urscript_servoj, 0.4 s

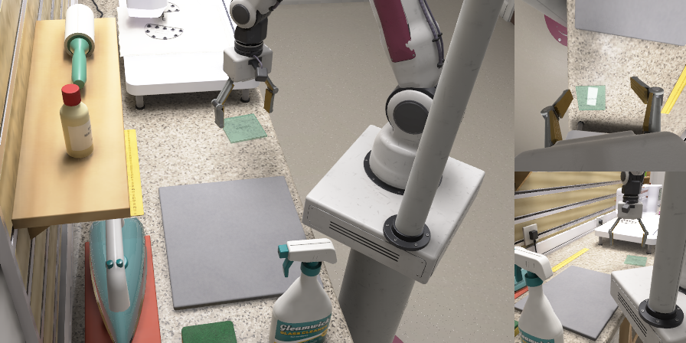R joints -2 24 125 1 31 26, 417 16 854, -1 1 -100, 42 91 1, 124. Camera -210 1021 1719, 37 -65 -66, -84 -55 6
servoj([-0.0346, 0.4166, 2.1893, 0.0187, 0.5431, 0.4556])
rq_move(36)

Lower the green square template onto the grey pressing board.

servoj([0.1176, 0.6408, 2.0535, -0.0134, 0.4459, 0.5151])
